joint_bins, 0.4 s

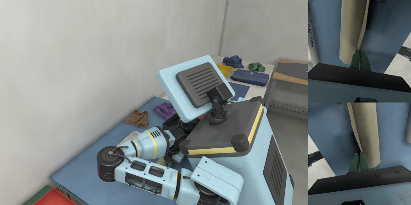R joints 130 21 -93 140 86 -88 29, 310 -59 43, 18 1 -98, 98 -1 18, 6. L joints 127 23 -91 141 86 -92 28, 309 72 42, 19 1 -98, -98 0 -19, 6. Torso joints 357. Base. Camera -28 707 821, 47 -72 -50, -84 -54 -1

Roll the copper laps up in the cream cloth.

124 129 133 126 144 131 125 19 125 129 134 126 145 131 125 19 128 128 128 128
